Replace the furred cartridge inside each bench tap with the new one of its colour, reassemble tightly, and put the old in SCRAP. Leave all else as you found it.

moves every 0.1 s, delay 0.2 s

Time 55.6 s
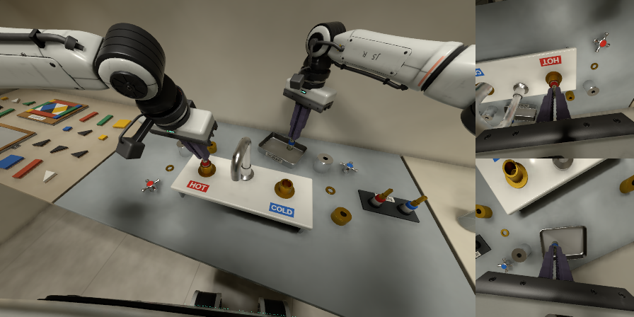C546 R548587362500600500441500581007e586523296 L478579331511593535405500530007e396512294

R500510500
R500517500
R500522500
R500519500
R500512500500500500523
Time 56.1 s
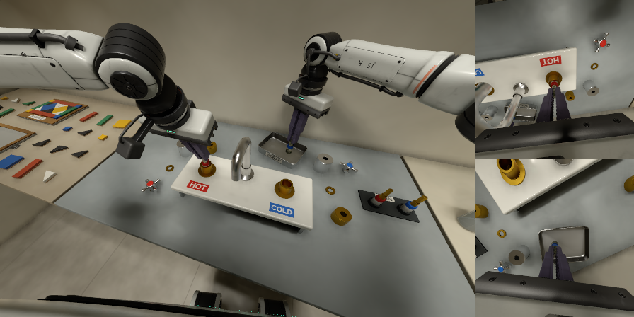C546 R548593362500600500441500581007e586525297 L478579331511593535405500530007e396512294

R501505500
hold
hold
R500501500
hold
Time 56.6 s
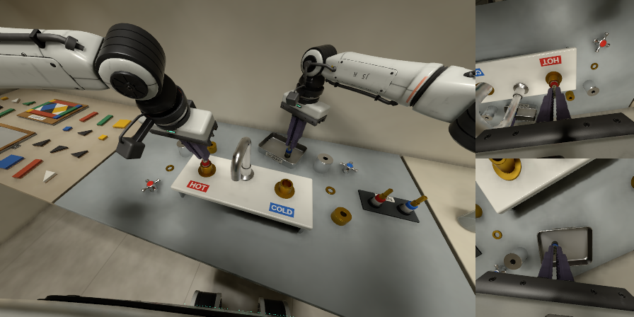C546 R549597362500600500441500581029e587528297 L478579331511593535405500530007e396512294

hold
hold
R500492500500514500500 L500494500
R500484500500527500500e497488500 L500488500
R502477498500531499500e498484498 L500476500
R506475494500532498500e502484496 L501467501
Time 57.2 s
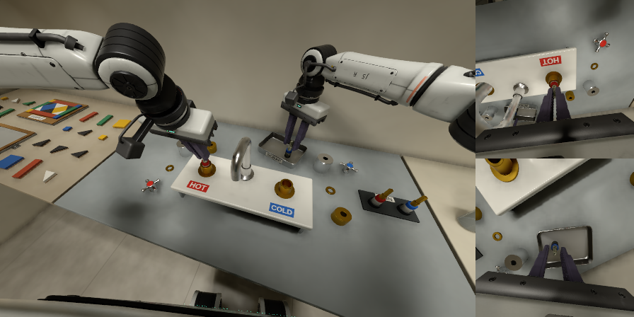C546 R548596362500600500449500586030e587527297 L478579331511593535405500530007e396512294

R518480486500532497500 L506471503502499499500
R531487477500532496500 L511477505501498500500
R539492471500531497500 L522494514500498501500
R543494468499531497500 L532506522500498500500e534495518
R544494467498532496500 L537509526500497500500e540497519
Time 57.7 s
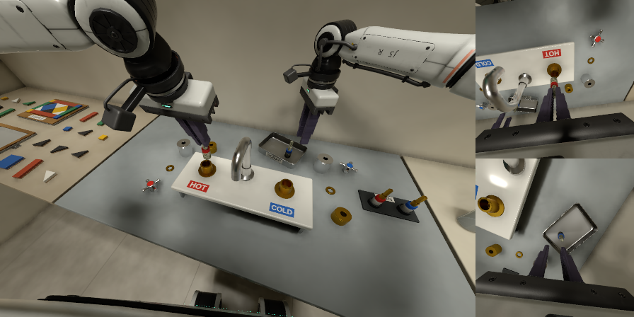C546 R558585354505600499513500599030e598518290 L481565334511593536404500529007e403506296

R543495467498532496500 L539506527e543500518
R543496466497532497500 L540507527501498500500e543503516
R543496466496531497500 L540508528501497499500e544505514
R542497466496531497500 L540509528501498499500e545507511
R541498466496532498500 L540510527501498500500
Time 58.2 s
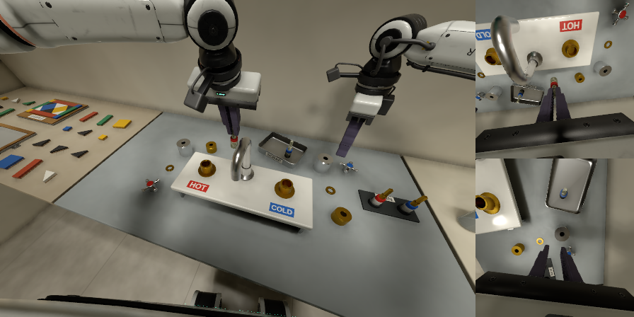C546 R580582337509599493563500577030e613516277 L500569346508593536403499525007e422506304

R542498465496532498500 L540511527501498500500
R542498466496531498500 L540511527501498499500
R540500466496531499500e518505470 L539513527501498499500
R539501468495531499500 L536516526501497500500
R532503473495531499500 L529520521
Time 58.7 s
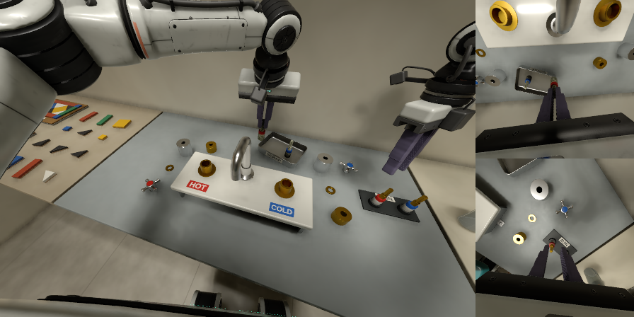C546 R604581318505598482596500527030e627519260 L523574361507593536402500520007e449512308

R523506480496529500500 L520522515502498500500
R511509490497520500500 L510519508
R503512497498510500500 L503515503
R500508500 L499509501
R500503500500501499500
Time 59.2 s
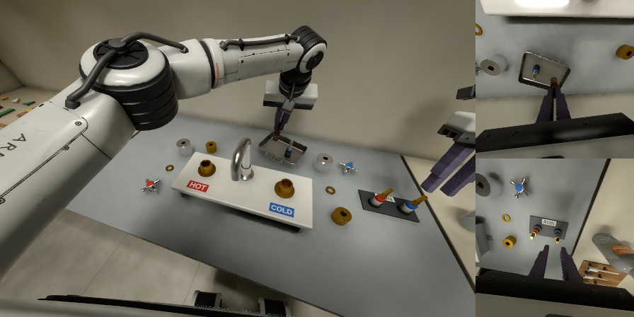C546 R619584305493597475596501473030e633523248 L537584371505593537401499516007e469522306

hold
hold
hold
R503504502 L500505501
R505509503 L500510501
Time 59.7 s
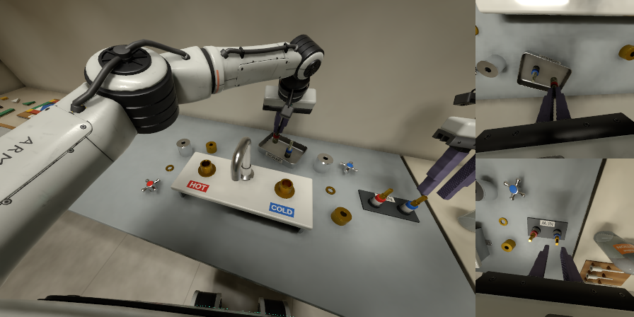C546 R619586305493597475595500470030e633524248 L537587371506593537401499516007e469523306

R504516503 L500517500
R502519501 L499521500500499500500e499507501
R501518501 L500519500
R500514500 L500512499
R500508500 L500506500
